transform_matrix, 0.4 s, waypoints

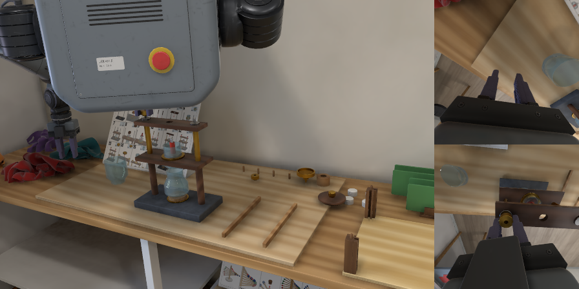R 351 81 318, 0 0 -100, -25 -97 0, 27. L 500 400 143, -1 0 -100, 2 -100 0, 35. Base. Camera -848 -170 611, 94 3 -33, 1 -100 -7
right matrix: 0.968 -0.249 0.000 0.351 -0.249 -0.968 -0.002 0.081 0.000 0.002 -1.000 0.318; gripper: 0.027
left matrix: 1.000 0.015 -0.005 0.500 0.015 -1.000 0.004 0.400 -0.005 -0.004 -1.000 0.143; gripper: 0.035
base: 0.000 0.000 0.000

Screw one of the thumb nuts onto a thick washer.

right matrix: 0.939 -0.345 0.001 0.352 -0.345 -0.939 -0.001 0.082 0.001 0.001 -1.000 0.314; gripper: 0.000
